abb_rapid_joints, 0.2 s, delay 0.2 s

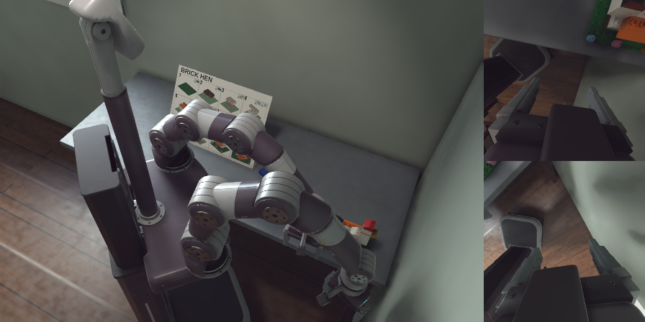R joints 36 10 42 87 -1 40 -55, 366 -412 171, -1 0 -100, 34 -94 0, 94. L joints -52 43 23 70 -1 44 95, 362 -189 107, 1 1 -100, 68 -73 0, 94. Torso joints 670. Base. Camera -37 -728 1252, 23 62 -75, 94 -34 0
T_ROB_R: MoveAbsJ [35.7,10.2,42.0,87.3,-0.6,40.5,-55.1], vmax, fine, tool0;
T_ROB_R: g_MoveTo 93.7;
T_ROB_L: MoveAbsJ [-51.7,43.1,23.1,69.6,-1.0,44.0,95.0], vmax, fine, tool0;
T_ROB_L: g_MoveTo 94.0;
Set_torso [669.6];
Set_base [0.0,0.0,0.0];

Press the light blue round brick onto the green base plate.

T_ROB_R: MoveAbsJ [35.7,10.3,42.0,87.3,-0.6,40.4,-55.0], vmax, fine, tool0;
T_ROB_R: g_MoveTo 94.0;
T_ROB_L: MoveAbsJ [-56.4,38.0,24.0,73.9,-0.3,44.4,99.4], vmax, fine, tool0;
